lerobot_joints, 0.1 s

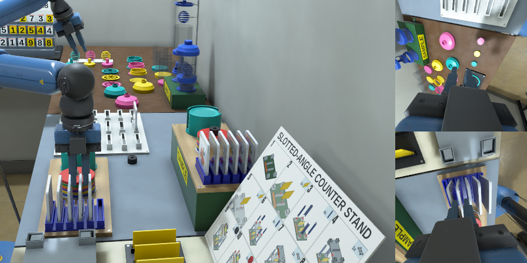R joints 39 14 80 0 -94 50, 422 -498 107, 0 0 -100, -100 0 0, 15. L joints 19 -13 126 -1 -90 -111, 407 332 212, 37 14 -92, -93 5 -36, 22. Torso joints 833. Base. Camera 463 -1539 630, 19 91 -37, 98 -19 5
{"right_j1.pos": 39.5, "right_j2.pos": 14.0, "right_j3.pos": 79.8, "right_j4.pos": -0.1, "right_j5.pos": -93.9, "right_j6.pos": 50.5, "right_grip.pos": 16, "left_j1.pos": 19.3, "left_j2.pos": -13.3, "left_j3.pos": 126.3, "left_j4.pos": -0.5, "left_j5.pos": -89.9, "left_j6.pos": -110.8, "left_grip.pos": 23, "t1.pos": 832.9, "forward.pos": 0.0, "left.pos": 0.0, "turn_left.pos": 0.0}

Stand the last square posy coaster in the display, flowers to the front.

{"right_j1.pos": 37.2, "right_j2.pos": 12.8, "right_j3.pos": 85.9, "right_j4.pos": 0.1, "right_j5.pos": -98.8, "right_j6.pos": 52.7, "right_grip.pos": 12, "left_j1.pos": 19.4, "left_j2.pos": -13.3, "left_j3.pos": 126.2, "left_j4.pos": -0.4, "left_j5.pos": -89.9, "left_j6.pos": -110.9, "left_grip.pos": 23, "t1.pos": 832.9, "forward.pos": 0.1, "left.pos": 0.0, "turn_left.pos": 0.0}
